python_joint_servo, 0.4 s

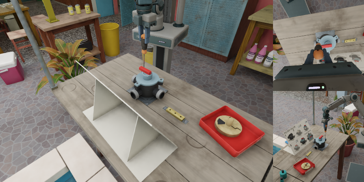R joints 5 35 42 87 -24 68 -121, 560 221 266, 0 0 -100, 30 95 0, 30. Torso joints 592. Camera 1201 613 581, -63 -44 -65, -55 83 -3
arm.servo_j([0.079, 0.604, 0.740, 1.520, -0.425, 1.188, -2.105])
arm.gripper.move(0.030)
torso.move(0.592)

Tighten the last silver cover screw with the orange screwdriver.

arm.servo_j([-0.055, 0.563, 0.525, 1.514, -0.298, 1.156, -1.295])
arm.gripper.move(0.020)
